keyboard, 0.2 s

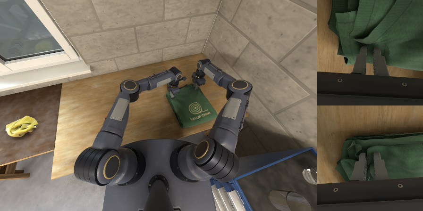R 303 762 595, 1 100 -5, 39 -6 -92, 13. L 106 761 514, 2 100 -5, 38 -5 -92, 11. Base. Head -2 61. Camera 1581, 0 88 48, 100 0 0

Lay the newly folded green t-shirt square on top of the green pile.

R> d1 s1 x3 L> r1 s2 x3
